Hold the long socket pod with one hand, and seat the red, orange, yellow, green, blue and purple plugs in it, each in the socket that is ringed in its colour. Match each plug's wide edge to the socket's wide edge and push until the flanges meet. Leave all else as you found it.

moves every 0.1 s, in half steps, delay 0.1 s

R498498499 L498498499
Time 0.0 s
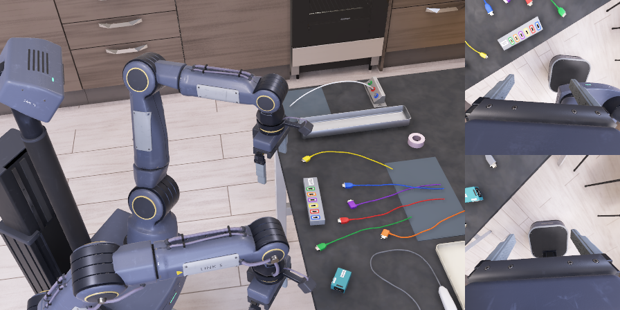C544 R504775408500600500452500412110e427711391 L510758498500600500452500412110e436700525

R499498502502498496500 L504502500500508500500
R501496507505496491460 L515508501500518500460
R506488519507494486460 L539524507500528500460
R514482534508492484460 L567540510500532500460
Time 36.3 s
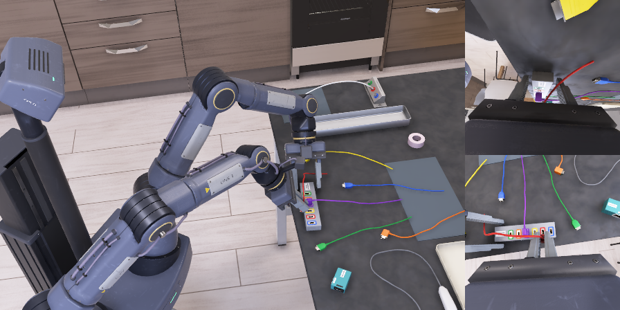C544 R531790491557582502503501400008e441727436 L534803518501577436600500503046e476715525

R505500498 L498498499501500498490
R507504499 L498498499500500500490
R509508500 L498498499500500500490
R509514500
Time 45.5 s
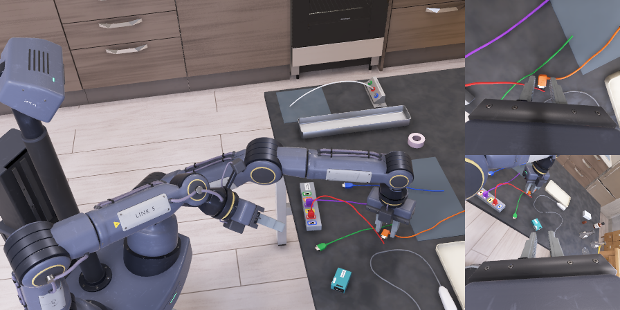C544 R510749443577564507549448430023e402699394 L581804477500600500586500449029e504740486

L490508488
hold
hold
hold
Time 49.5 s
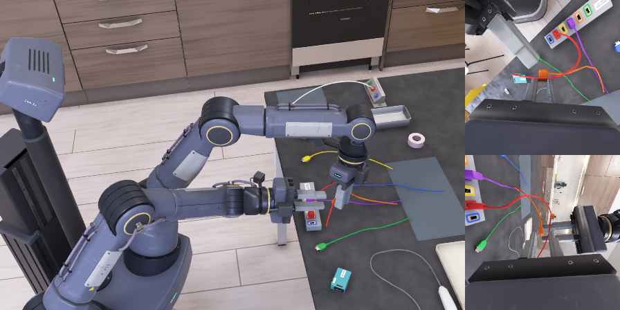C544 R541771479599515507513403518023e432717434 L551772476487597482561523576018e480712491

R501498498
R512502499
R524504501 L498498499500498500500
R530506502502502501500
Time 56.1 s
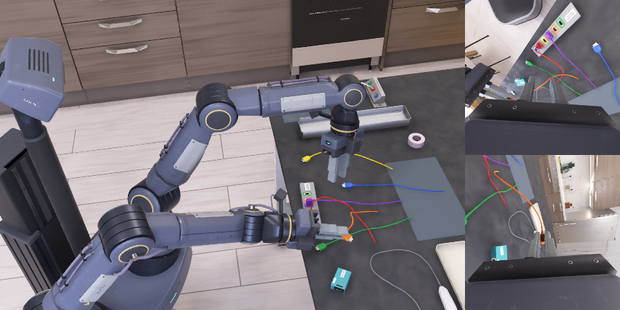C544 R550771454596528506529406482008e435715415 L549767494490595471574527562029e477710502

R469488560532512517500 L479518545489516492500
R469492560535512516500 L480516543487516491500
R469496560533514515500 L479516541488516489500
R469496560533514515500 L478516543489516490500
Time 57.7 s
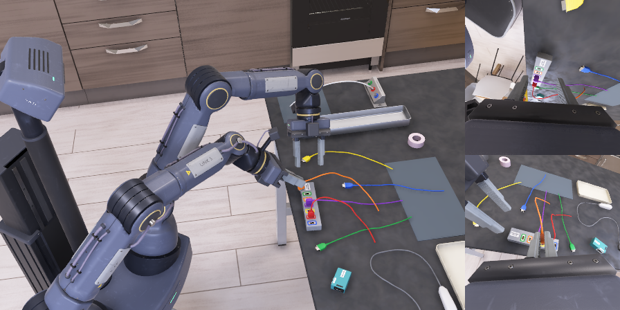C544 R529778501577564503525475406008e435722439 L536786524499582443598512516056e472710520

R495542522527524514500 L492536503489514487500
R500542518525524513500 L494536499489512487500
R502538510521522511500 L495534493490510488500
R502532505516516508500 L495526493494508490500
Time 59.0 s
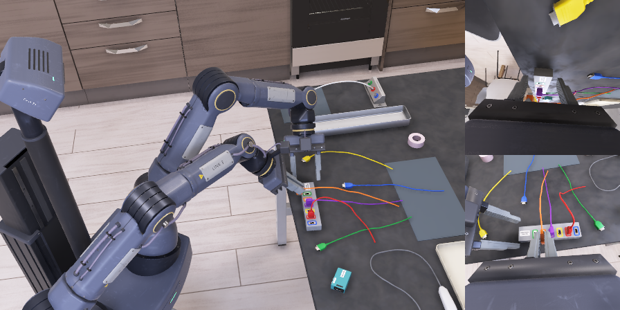C544 R529790506569573502503500400008e440732446 L534800521501576435600500503056e476714523

R505498498 L498512486
R510498498 L498502495500500500460
R509500500 L498498499500500500460
R504502500 L498498499500500500460
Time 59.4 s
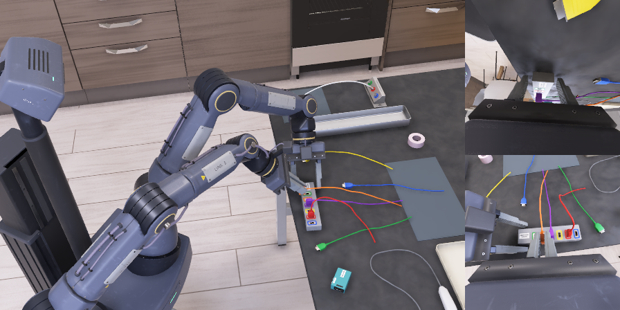C544 R532790506569573502503500400008e441734446 L534803518502577436600500503056e477715522

R504500500
R507504499 L498498499500500500460
R509512500501498498500 L497498501500500500490
R509518500 L497498501500500500490
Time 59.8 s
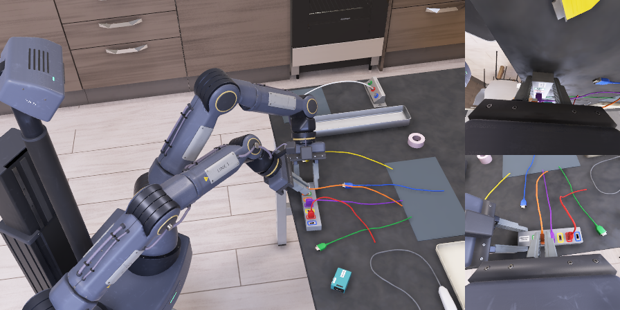C544 R533791506569573502503500400008e442735446 L534803518502577436600500503040e477715522

R505516498 L498498499500500500490
R501510498
hold
hold
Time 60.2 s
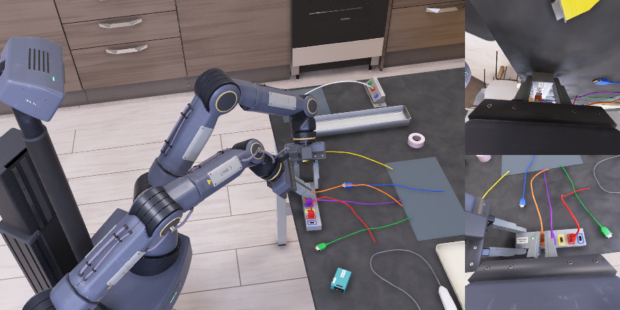C544 R535795506569572503504500400008e443737447 L534803518502577436600501503040e477715522

hold
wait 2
R497500501498500499500
R499502502498502499500
R497504501
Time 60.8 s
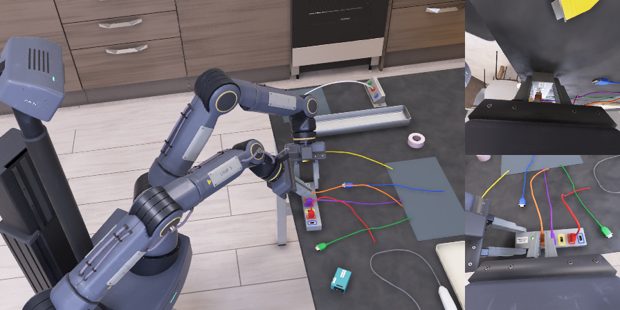C544 R535795507569572502504500400008e443737447 L534803518502577436600501503040e477715522

R497504501
R497504501
R500506500
hold
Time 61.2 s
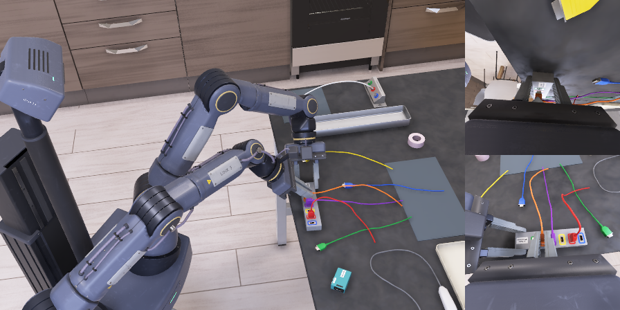C544 R535796507570572501503499400008e443738448 L534803518502577436600500503040e477715522

R500506500
hold
R500504500
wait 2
R500508500
R498512499
R497516501
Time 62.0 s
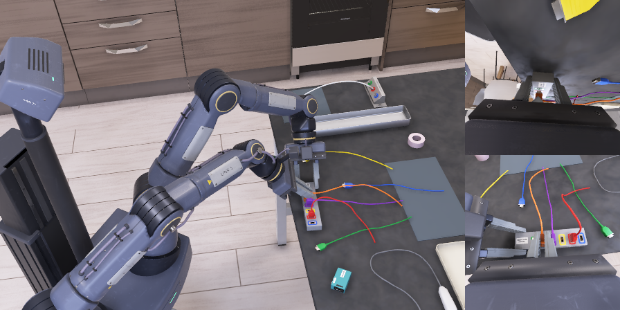C544 R535796507570572501503499400008e443738448 L534803518502577436600500503040e477715522

R496518500
R496518500500500504500
R496520500
R496518500
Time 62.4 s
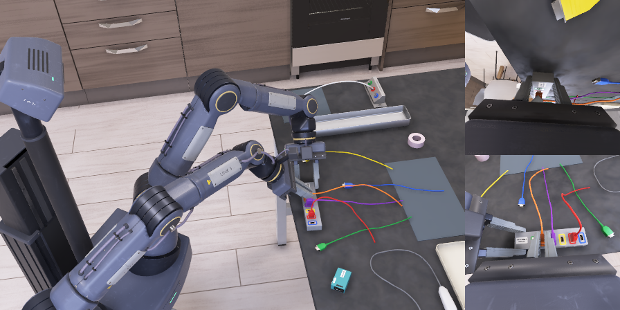C544 R535796507570572501503499400008e443738448 L534803518502577436600500503040e477715522

R496520500500498504500
R496520500499498506500
hold
R496518500
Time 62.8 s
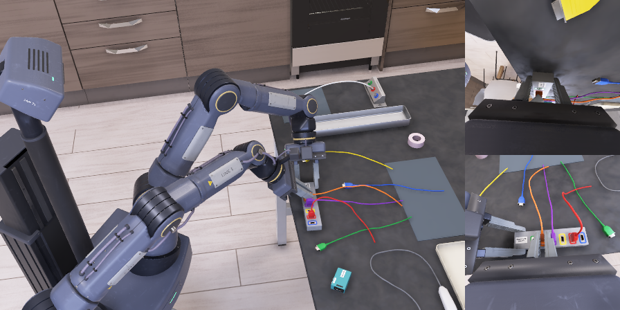C544 R535797507569573502503499400008e444739448 L534803518502577436600500503040e477715522

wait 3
R496506500
R496496500
R496494500
hold
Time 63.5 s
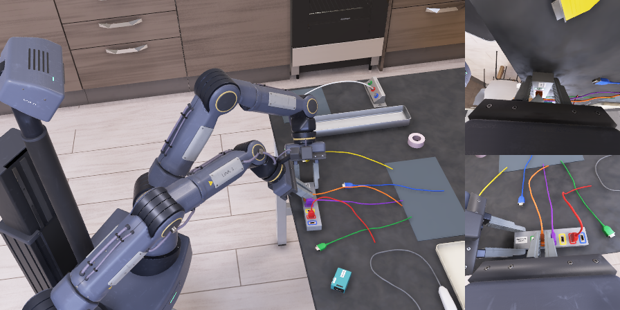C544 R535797507568573502503499400008e444739448 L534803518502577436600501503040e477715522

hold
R498494499501500498500
R498496499502500496510 L496498498501500498514
R498496499502500496505
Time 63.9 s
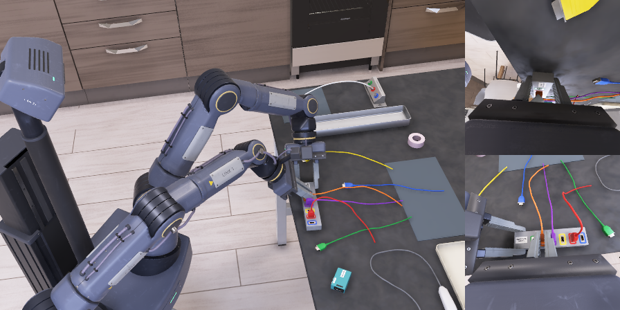C544 R535797507568573502503499400008e444739448 L534803518502577436600500503040e477715522

hold
hold
hold
hold
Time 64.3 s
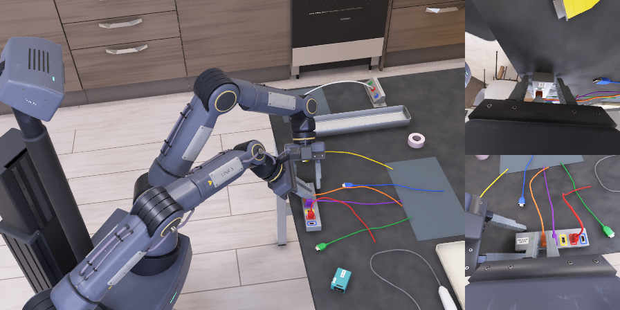C544 R535796507569572502503500400013e443738448 L534803518502577436600500503054e477714522

R494498499 L499498502
R485486499 L498488504
R476472499499500502500 L498478508
R467460499 L496464512501502498500
R462456498499500506500 L497456510502504496500
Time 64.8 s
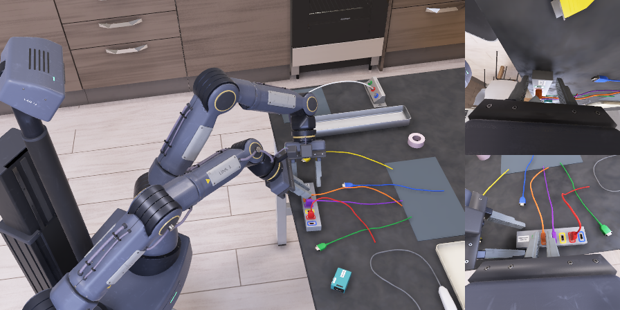C544 R532793507568573502503500400013e441734447 L534800519502577436600500503054e475713523

R463456494501498512500 L496438498510512489500
R461458489502496517510 L498424486517520484475
R458464480503494520500 L498422470521526482500
R457470480501494521500 L498434461520528483500
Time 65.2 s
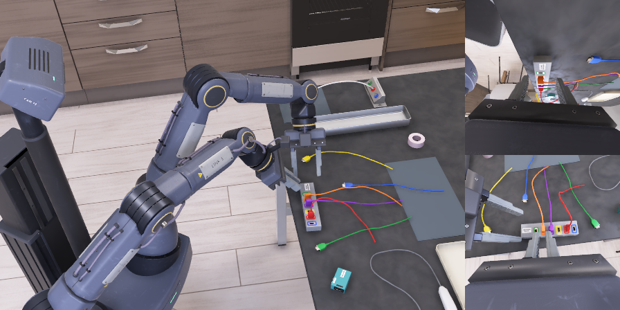C544 R526785506563578503505500400013e439729443 L534789519502581441600494495054e469709521

R456476472501494521500 L499448450520528483500
R453480469502494522500 L501458442520528483500
R450482462502494522500 L499466432519528485500
R449486460502494522500 L499476428518528487500
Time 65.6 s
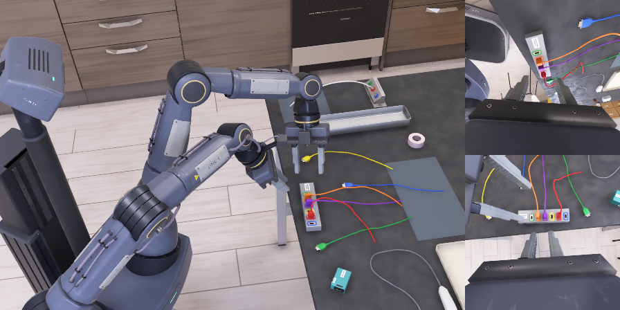C544 R515779499549587508510503401023e438722432 L535777507502589455594483470054e459703518

R449488455503494520500 L500488423520530488500
R446490452502494522500 L501496420520530488500
R446492452501494521500e496484444 L500506423519530490500
R445492449501494521500 L500514423521532491500
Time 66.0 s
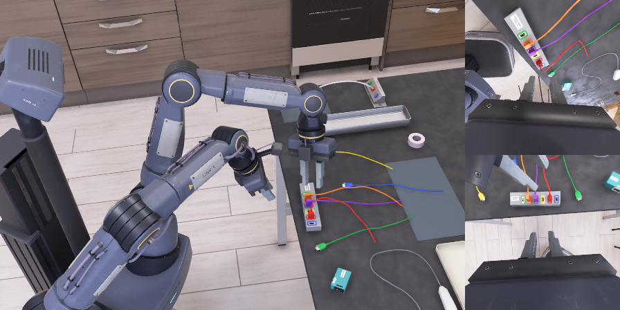C544 R506777491537592511513506401023e436717423 L535775494501594466585481451029e458702516

R446494447503494520500 L500524426520532492500
R445494449503494520500 L500532430520530492500
R445494449502494522500 L500542439519530494500
R445492451502494522500 L499550445519532494500
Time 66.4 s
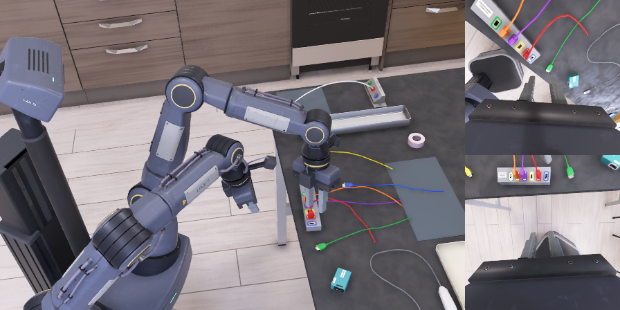C544 R495776481523596514517510402023e434713411 L536780478501598480570486430029e462703511

R446490452502494522500 L501558455520532497500
R447490454502494522500 L501562464520532497500
R456490463502496517500 L499556479515528497500
R466492471502496513500 L497546489513522498500
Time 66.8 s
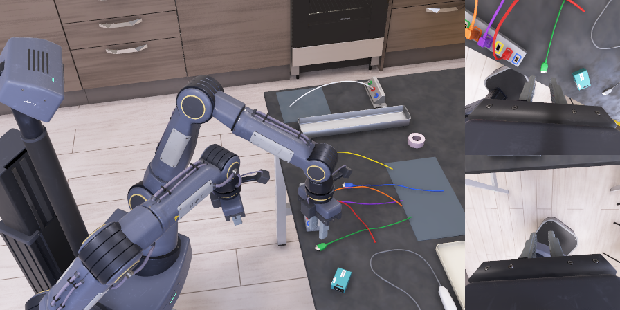C544 R484775471507598516519515403023e430711401 L536792468500600495552495415029e470705503

R479494484501498507500 L497526496
L498510499
L497498501500500500500
hold
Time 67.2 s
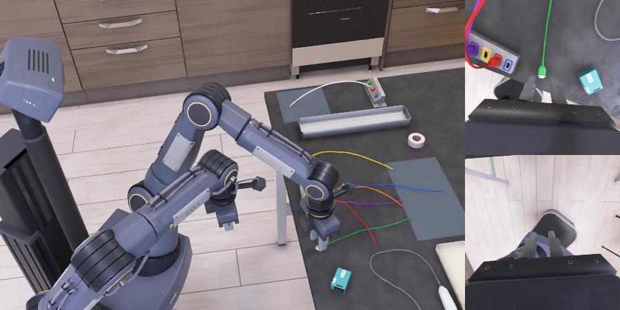C544 R480774467501598517520517403023e428710397 L536799467501600500543500410029e472707500

hold
L498516499
L497534501
L497536501499500502500
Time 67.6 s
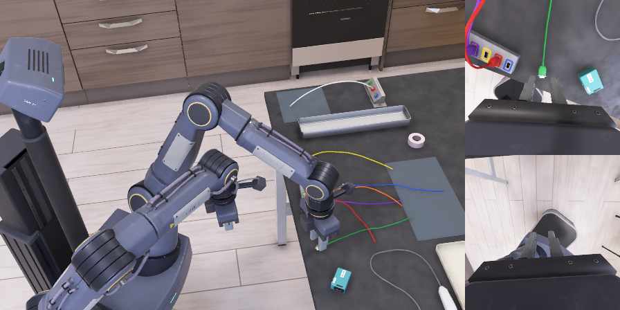C544 R480774467501598517520517403023e428710397 L536800467501600500543500410029e473707500

L497524501
L498510499
hold
hold
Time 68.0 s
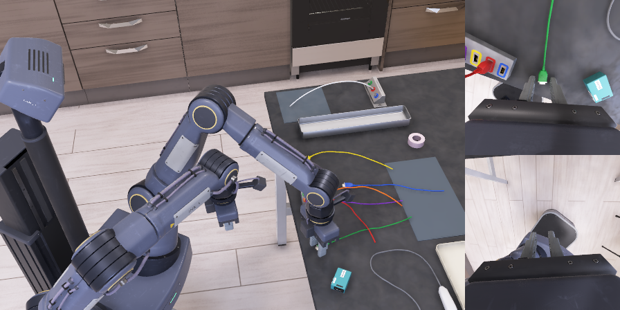C544 R480774467501598517520517403023e428710397 L536806467500600500543500410029e475709499

L498498499500500500471
hold
hold
hold
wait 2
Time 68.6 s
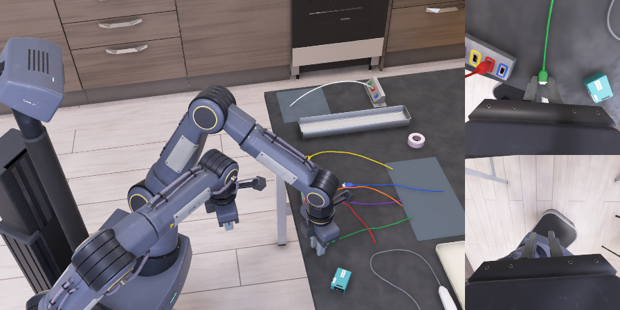C544 R480774467501598517520517403023e428710397 L536806467500600500543500410018e475709499

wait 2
R501498498 L497484501499502497500
R507498499503500499500 L497470501497506496500
R523494503506500497500 L497460501491516495500
R538490504511500497500 L497460501484524492500
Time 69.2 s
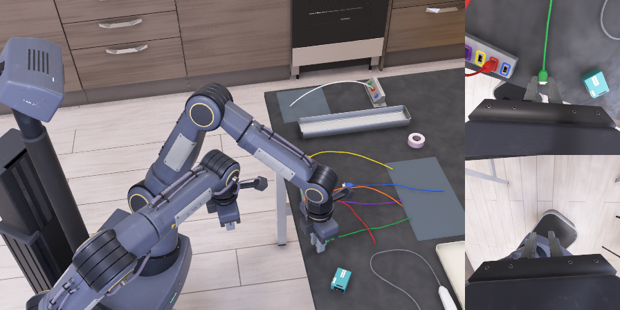C544 R481773467501598518520518404023e429711397 L536802467501600498540498408018e474708500

R550488504512500495500 L499460506481528490500
R553488503512500495500 L496460507479528489500
R553486503512500495500 L498460508480528487500
R555484502512500495500 L497462510482528486500
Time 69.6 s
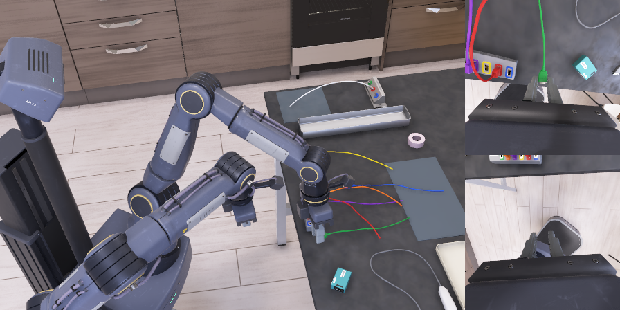C544 R494771468505596527521526406023e434715398 L536793469508598481518480404018e466704510

R557482503513500493500e530526500 L498464512482530486500
R557482503513500493500 L498466512482528484500
R555484502513500493500 L497468514482528482500
R554482501513500493500 L497468514482528482500
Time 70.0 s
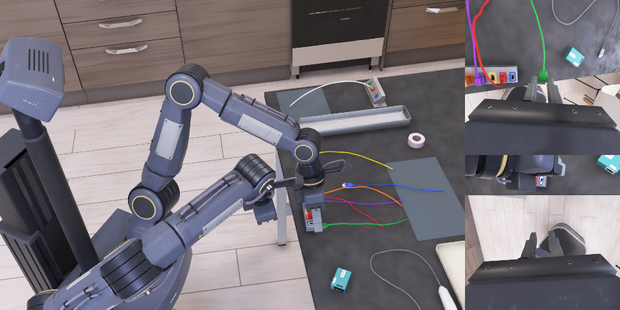C544 R505768469508593535522532408023e439719398 L536787471513594468498468405018e461703515

R556484500513500493500 L498470517482528482500
R555484502512500495500 L496472516483526480500
R553486503510500494500 L496476516484526478500
R549486505511500492500 L499478515484524478500
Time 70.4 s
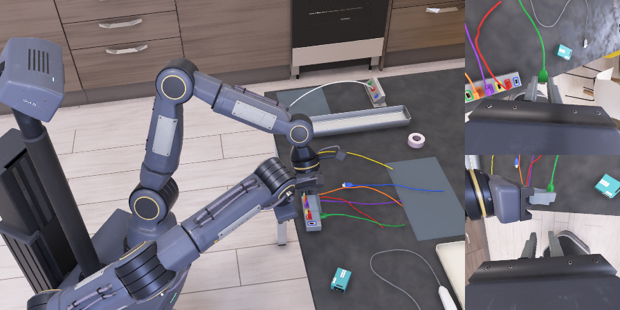C544 R517765469511590543523539411023e445724401 L536781475518587454474459412018e455702519

R549490505513500493500 L499478515485524476500
R546492506513500493500 L497480514486524475500
R541494508512500495500 L497484514486524475500
R537496511512500495500 L498486512486524475500
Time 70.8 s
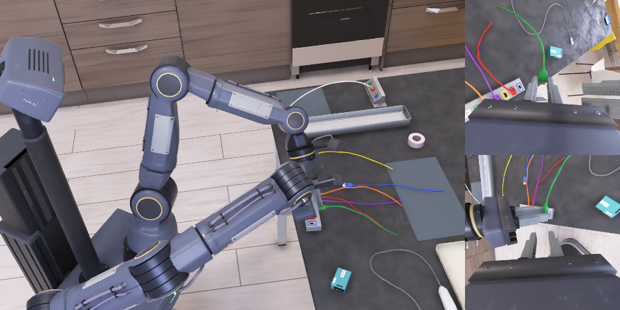C544 R527763470515585550525546415023e450730405 L536777478523578442452457424018e451702521

R533502510512500495500 L497490510487522473500
R530504511513500493500 L495492509485520472500
R524508515513500493500 L496494507486520470500
R521512516511500492500 L499496506488520471500
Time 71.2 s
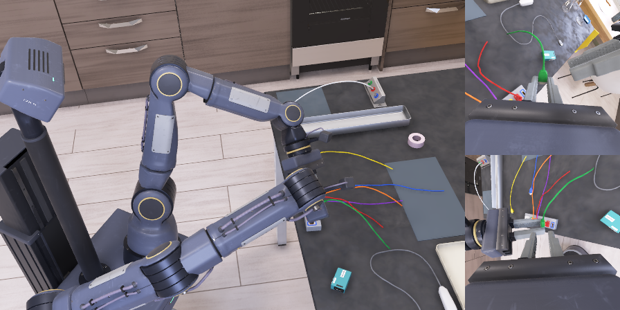C544 R535764473518580557527552419023e454736409 L536775480527566430433461437018e450701522

R513514514510500494500 L498498504490516477500
R507512513509500496500 L497500501492512480500
L496500498495506488500
hold
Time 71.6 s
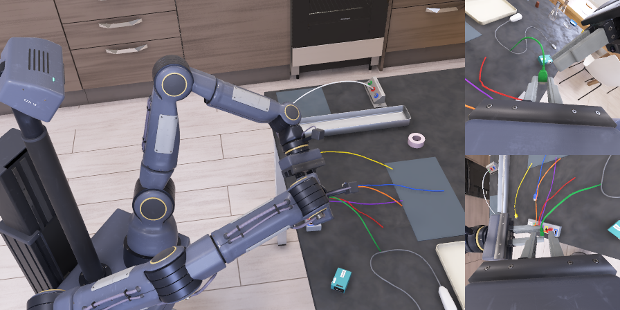C544 R538767476521575562529556423023e455739408 L536776481529557423421469447018e451702522

hold
hold
hold
hold
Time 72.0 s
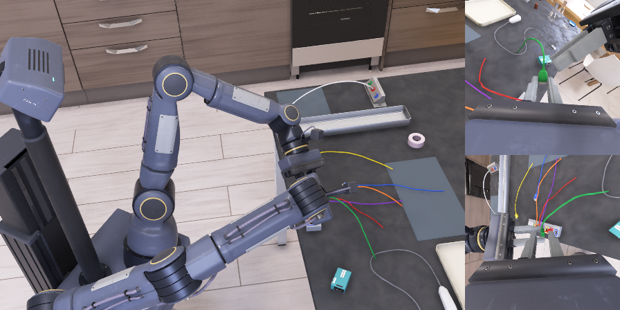C544 R538767476521575563529556423023e455739407 L536776481530556423421469447018e451702522

hold
R501510507
R504520518499498502500
R506524523
R505522521
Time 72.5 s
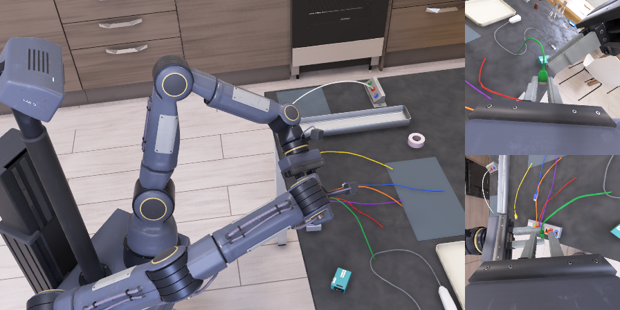C544 R539770478519576562529556423023e457742412 L536776481530556423421469447018e451702522

R502516513499500502500
R501510507
R498504504
hold
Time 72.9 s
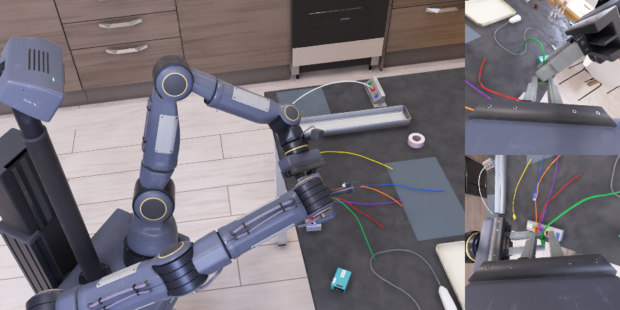C544 R540773481518576562529556422023e458745415 L536776481530556423421469447018e451702522

hold
R496498498501500498478
hold
hold
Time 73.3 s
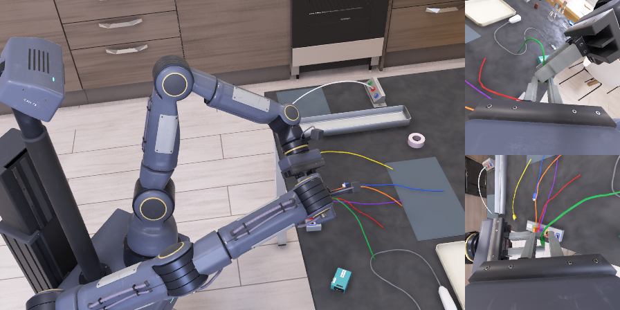C544 R540773481519576562529556423016e458744414 L536776481530556423421469447018e451702522

hold
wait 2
L497498501501500498511
hold
hold
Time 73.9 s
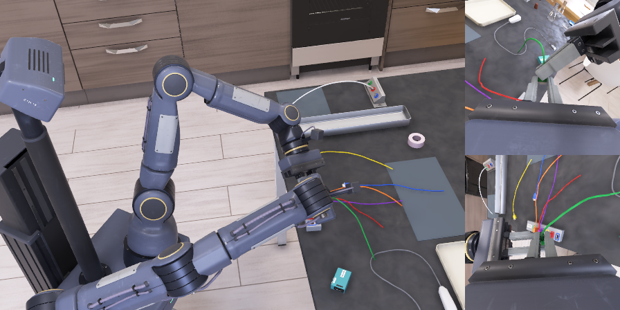C544 R540773481519576563529556423008e458744414 L536776481530556423421469447018e451702522

hold
hold
R497498501
hold
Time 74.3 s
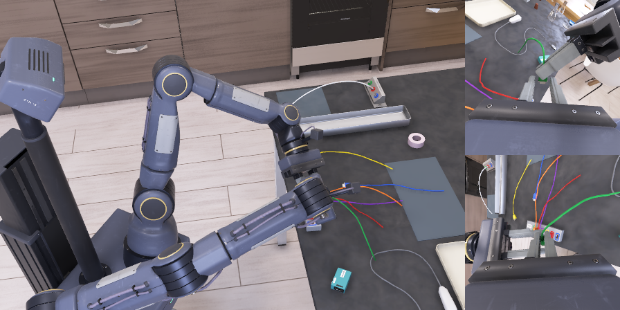C544 R540773481519576562529556423008e458744414 L536776481530556423421469447029e451702522

hold
hold
L492488511
R496498500 L486478527500502500500
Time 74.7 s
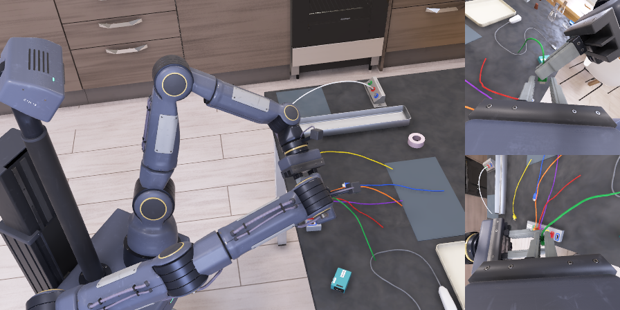C544 R540773481519576562529556423008e458745414 L536776481530556423421469447029e451702522

R494498503494504495500 L481470544502506496500
R492498507489510487500 L483472554505514494500
R485498519482516482500 L485478567507520490500
R478498534480520478500 L489490578508522489527
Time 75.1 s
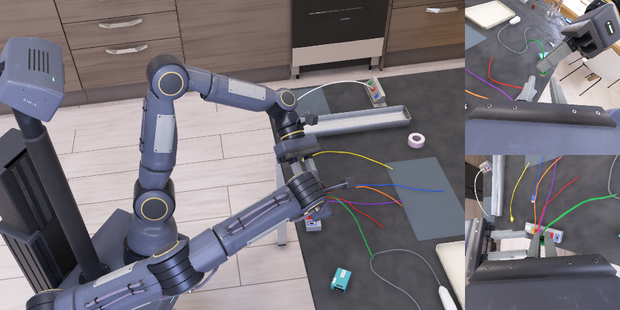C544 R539773482526578557528550418008e456741412 L533770491526557422417473452029e448701522

R471502550479520475500 L493506587508524489500
R468504558479518475500e463452541 L497518589508526489500
R465510563478518477500 L502530587506526488500
R466514566478520477500 L503542585506524488500
